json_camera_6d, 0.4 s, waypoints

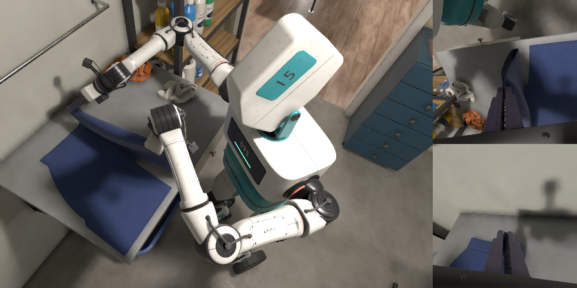R -534 -135 1085, -81 38 45, 23 -49 84, 8. L -156 -15 904, -16 16 97, -50 84 -22, 3. Base. Camera 1201, 12 -54 -83
{"right": {"position": [-0.534, -0.135, 1.085], "rotation": [-0.538, -0.784, -0.309, 0.234, -0.491, 0.839], "gripper": 0.008}, "left": {"position": [-0.156, -0.015, 0.904], "rotation": [0.851, 0.522, 0.059, -0.499, 0.839, -0.217], "gripper": 0.003}, "base": [0.000, 0.000, 0.000]}

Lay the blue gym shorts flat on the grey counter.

{"right": {"position": [-0.574, -0.063, 1.072], "rotation": [-0.584, -0.793, -0.176, 0.343, -0.437, 0.831], "gripper": 0.007}, "left": {"position": [-0.228, 0.117, 0.893], "rotation": [0.952, 0.288, 0.106, -0.263, 0.943, -0.206], "gripper": 0.000}, "base": [0.000, 0.000, 0.000]}
